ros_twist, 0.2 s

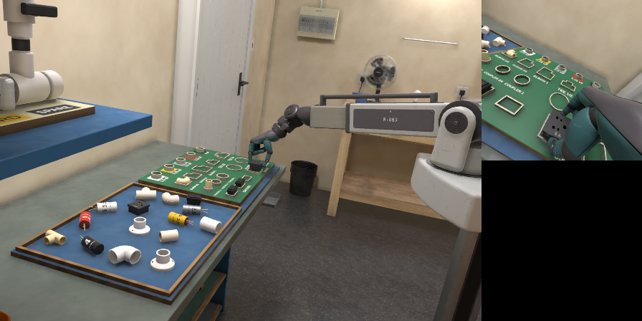R 586 -410 867, 7 25 -97, 96 -27 0, 20, tips 15 17 122, 15 72 123, 7 33 70, -8 28 64, -17 31 56. Base. Camera 622 1097 1337, 1 -95 -30, -99 -5 11

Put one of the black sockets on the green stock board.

twist: {linear: {x: 0.001, y: -0.001, z: -0.005}, angular: {x: 0.04, y: -0.01, z: 0.04}}
gripper: {position: 0.004}
thumb: {thumb_x: 0.000, thumb_y: 0.000, thumb_z: 0.000}
index: {index_x: 0.000, index_y: 0.000, index_z: 0.000}
middle: {middle_x: 0.000, middle_y: 0.000, middle_z: 0.000}
ring: {ring_x: 0.000, ring_y: 0.000, ring_z: 0.000}
little: {little_x: 0.000, little_y: 0.000, little_z: 0.000}
cmd_vel: {linear: {x: 0.000, y: 0.000}, angular: {z: 0.00}}
